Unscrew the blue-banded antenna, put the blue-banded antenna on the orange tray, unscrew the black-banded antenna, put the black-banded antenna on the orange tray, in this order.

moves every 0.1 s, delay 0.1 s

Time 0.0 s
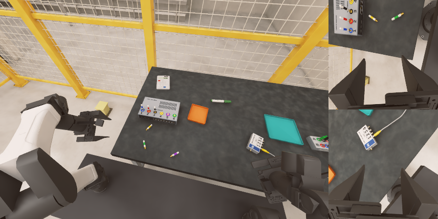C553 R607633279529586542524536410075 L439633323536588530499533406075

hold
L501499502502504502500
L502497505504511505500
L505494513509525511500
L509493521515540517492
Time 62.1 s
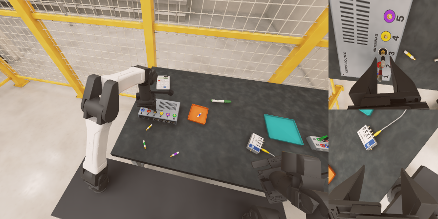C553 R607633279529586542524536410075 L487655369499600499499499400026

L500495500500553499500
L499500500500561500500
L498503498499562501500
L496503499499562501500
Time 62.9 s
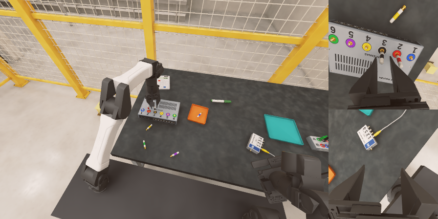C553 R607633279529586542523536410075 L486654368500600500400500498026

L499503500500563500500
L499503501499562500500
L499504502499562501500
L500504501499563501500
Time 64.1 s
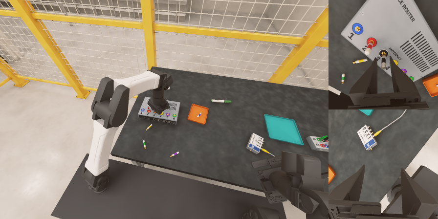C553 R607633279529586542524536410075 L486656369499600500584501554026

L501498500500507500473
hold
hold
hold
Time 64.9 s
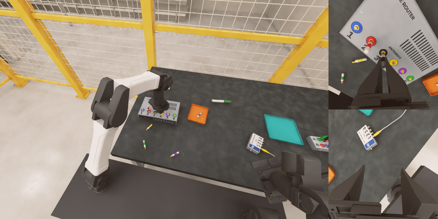C553 R607633279529586542524536410075 L486656369500600501569500573007

L499501499500437501500
L499500499500438501500
L500500499500437500500
L500501499500437500500
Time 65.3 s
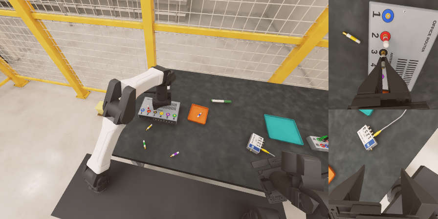C553 R607633279529586542523536410075 L486656369500600500490500599007

L500501499500437500500
L500500499500437500500
L500500499500438500500
L501500499500437500500
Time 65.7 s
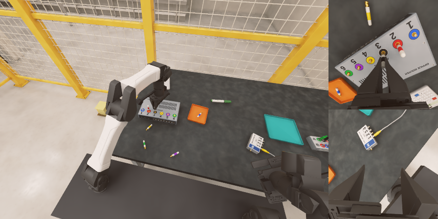C553 R607633279529586542524536410075 L486656369500600501417499556007

L501500499499437500500
L501501499499438499500
L501500499500438500500
L501499500500437500500
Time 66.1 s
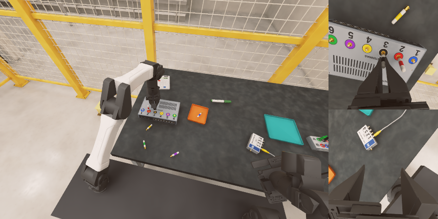C553 R607633279529586542523536410075 L487656369499600501407499463007

L501497500500437499500
L502496500500438499500
L501494501500440499500
L501492501500443499500
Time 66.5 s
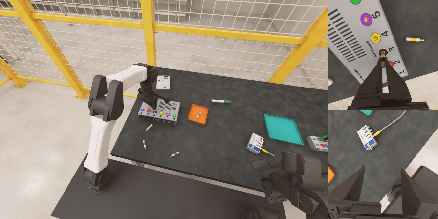C553 R607633279529586542524536410075 L487656369498600500466499406007

L501491500501456499500
L499491501501477499500
hold
hold
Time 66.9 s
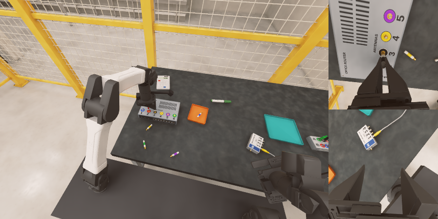C553 R607633279529586542524536410075 L487656369499600499505499400007

L501490500502499499520
hold
hold
hold
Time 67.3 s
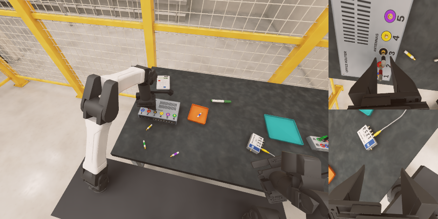C553 R607633279529586542523536410075 L487655369499600500505500400027

L500496500500504499500
L500495500500524499500
L500496500500546499500
L499499500500559500500
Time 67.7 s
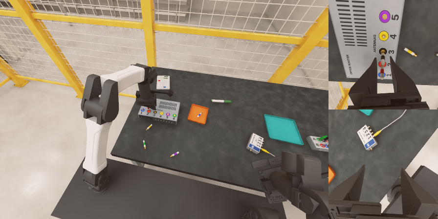C553 R607633279529586542524536410075 L487653369500600501475501403027

L498502498499562501500
L497503498499562501500
L497502499499562500500
L499502499499563500500
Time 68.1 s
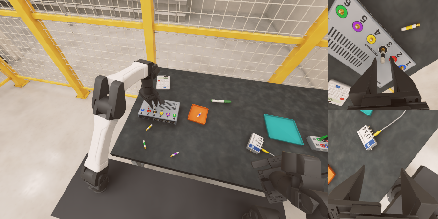C553 R607633279529586542524536410075 L486654368500600500410500456027

L500503499500563500500
L500503499500563500500
L499503500499563501500
L499503501499562501500
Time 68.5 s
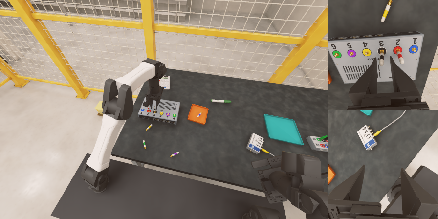C553 R607633279529586542523536410075 L486654368500600500409500541027

L500503501499562500500
L500503501500563500500
L500502501500563500500
L500500501500563500500
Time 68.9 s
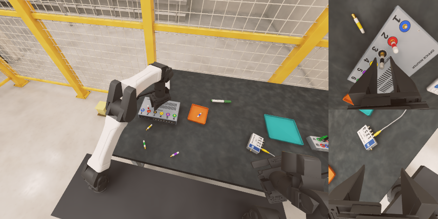C553 R607633279529586542523536410075 L485656369499600500461500592027

L501499502500563499500
L501498501500562499500
L502498501500561499500
L502499501500558500500
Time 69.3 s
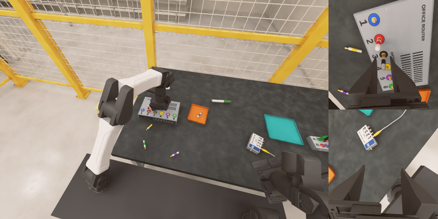C553 R607633279529586542524536410075 L485656369500600500545501589027

L502499500500552500500
L502499499500533500500
L501498499500515499473
hold
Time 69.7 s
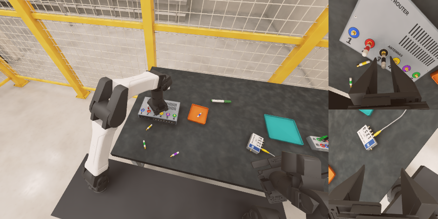C553 R607633279529586542524536410075 L486656369499600499587501549016

L499498500501500500500
hold
L498499501501495500500
L498500501501475500500
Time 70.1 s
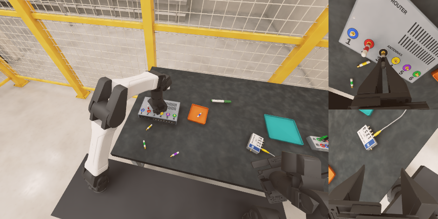C553 R607633279529586542524536410075 L487656369500600500587500550007

L497501501501453500500
L497501501500440501500
L498501501500437501500
L500501499500438501500
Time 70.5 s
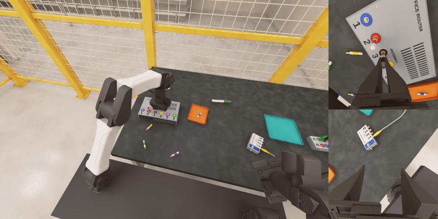C553 R607633279529586542523536410075 L486656369500600500532500595007

L500501499500438501500
L500501499500437501500
L500501499500437500500
L501501498500438500500
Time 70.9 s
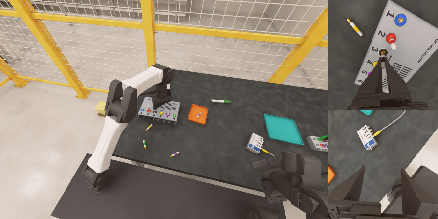C553 R607633279529586542524536410075 L486656369500600500448500585007

L501501499500438500500
L501501499500437500500
L502500499500437500500
L501501499499437500500
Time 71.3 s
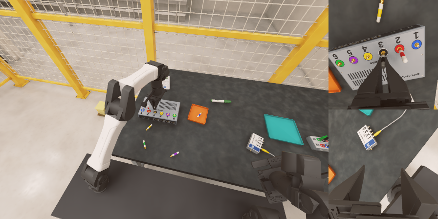C553 R607633279529586542523536410075 L486656369499600501401499516007

L501501499499438499500
L501500499500438499500
L501498499500437499500
L501496499500437499500
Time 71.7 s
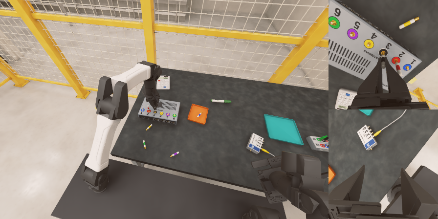C553 R607633279529586542524536410075 L487656369499600501424500435007

L501494500500438499500
L501492500500441499500
L501491500500448498500
L500491501500466498500
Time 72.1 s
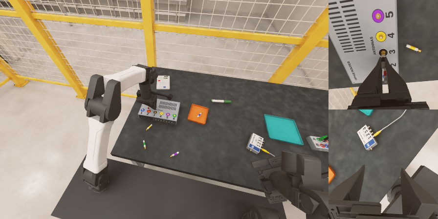C553 R607633279529586542524536410075 L487656369499600500493500400007

hold
L500497500
hold
L500497499
L501492499500501500500
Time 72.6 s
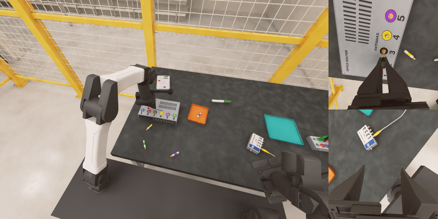C553 R607633279529586542523536410075 L487654369499600500505500400007

L502486499501503500500
L503474501502505498500
L509466501504509497500
L525462503507512495500
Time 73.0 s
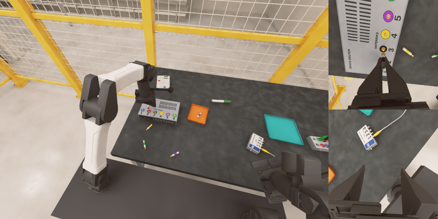C553 R607633279529586542524536410075 L488649369500600500500500400007

L541464505511515492500
L556474506515517490500
L564487507516517490500
L567497508518516490500
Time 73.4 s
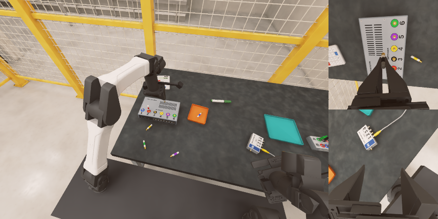C553 R607633279529586542524536410075 L505637371512598515481518403007

L568503510519516490500
L567508509520516491500
L565514507519515493500
L563522505518514496500
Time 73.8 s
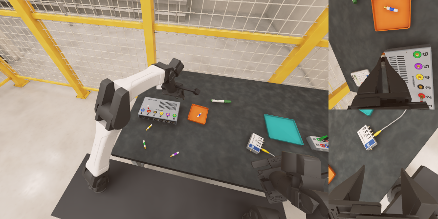C553 R607633279529586542523536410075 L531638375530588536466545417007

L559529504516514498500
L546532503512512501500
L532530502507509502500
L520524501504507502500
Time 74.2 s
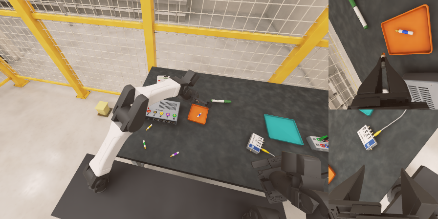C553 R607633279529586542523536410075 L552651377539580546453560435007

L511517501503504502500
L504509501502502501500
hold
hold
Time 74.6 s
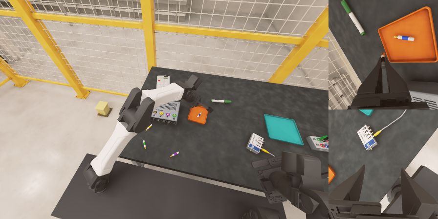C553 R607633279529586542524536410075 L555654377540579547450562439007

hold
L500513501
L500523503
L501530501
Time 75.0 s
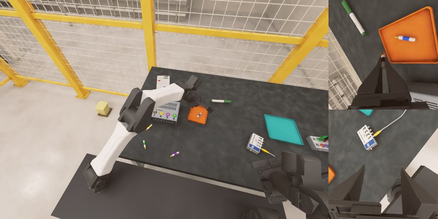C553 R607633279529586542524536410075 L555658378540579547450562439007

L500531502501500501500
L500525502
L499517504501500500510
L499509503500500500509
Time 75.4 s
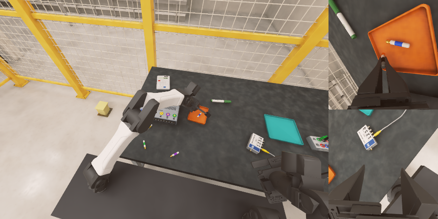C553 R607633279529586542524536410075 L555666378539579548450562439007

hold
L499504500500500500500
L499504501500500500512
L499504500
